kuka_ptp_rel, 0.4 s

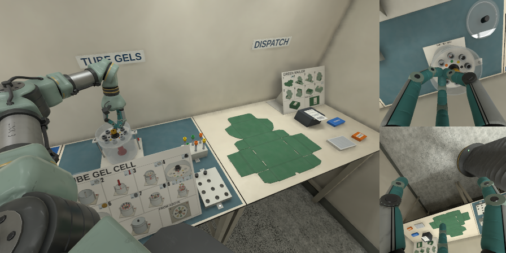R joints 5 115 20 106 -106 132 65, 307 -458 1346, 0 0 -100, 0 100 0, 142, tips 0 -82 147, 71 41 147, -71 41 147. L joints 105 78 -110 73 -124 116 114, 380 622 1092, -16 -2 -99, -91 38 14, 0, tips 0 8 146, 8 -3 146, -5 -5 146. Torso joints 505. Base. Head 33 40. Camera 93 49 1549, 64 41 -65, 54 -84 0

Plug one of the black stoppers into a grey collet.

R: PTP_REL {A1 0.58, A2 -0.08, A3 -0.19, A4 0.34, A5 -0.09, A6 0.28, A7 0.05}
L: PTP_REL {A1 -3.19, A2 -0.41, A3 1.69, A4 8.40, A5 2.42, A6 -4.73, A7 3.32}
L: GRIP(25.6)
L: SET_thumb({thumb_x 0.0, thumb_y 15.3, thumb_z 1.3})
L: SET_index({index_x 12.8, index_y -7.5, index_z 2.1})
L: SET_middle({middle_x -15.9, middle_y -7.9, middle_z 2.2})
SET_base({forward 0.3, left -0.2, turn_left -0.02})
